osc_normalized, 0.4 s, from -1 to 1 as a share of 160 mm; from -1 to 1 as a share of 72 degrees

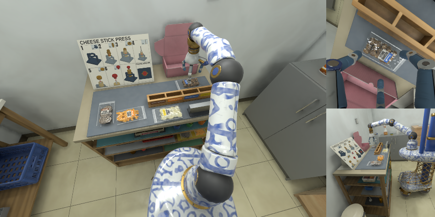R 670 -1 909, 3 -10 -99, -25 96 -11, 96, tips 0 -56 146, 49 28 147, -49 28 146. Base. Camera 13 154 1437, 58 2 -82, 4 -100 0

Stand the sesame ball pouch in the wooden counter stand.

[-0.001, -0.002, -0.001, -0.003, 0.004, -0.002, -0.49, 0.000, -0.050, 0.013, 0.037, 0.027, 0.006, -0.033, 0.024, 0.004, 0.000, 0.000, 0.000]
